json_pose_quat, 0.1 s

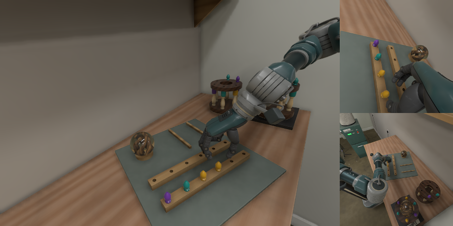R 434 -71 89, 0 0 -100, 87 48 0, 39, tips 15 20 124, 24 74 126, 7 73 126, -10 41 66, -21 39 59. Base. Camera 300 300 421, 57 -70 -44, -80 -60 -9
{"arm": {"position": [0.434, -0.071, 0.089], "rotation": [0.001, -0.508, -0.861, -0.002], "gripper": 0.039, "thumb": [0.015, 0.020, 0.124], "index": [0.024, 0.074, 0.126], "middle": [0.007, 0.073, 0.126], "ring": [-0.010, 0.041, 0.066], "little": [-0.021, 0.039, 0.059]}, "base": [0.000, 0.000, 0.000]}

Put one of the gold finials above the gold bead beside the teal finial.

{"arm": {"position": [0.433, -0.069, 0.088], "rotation": [0.002, -0.505, -0.863, -0.001], "middle": [0.007, 0.074, 0.126]}}
